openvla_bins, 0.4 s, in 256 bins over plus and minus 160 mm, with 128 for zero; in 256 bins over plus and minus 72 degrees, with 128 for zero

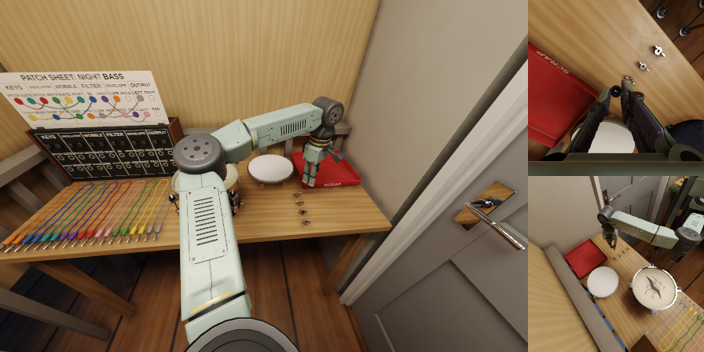R 173 10 648, -1 78 63, -70 45 -56, 16. Head -16 39. Camera 532, 0 -78 -63

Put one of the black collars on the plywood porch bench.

204 162 141 128 124 124 30 128 128
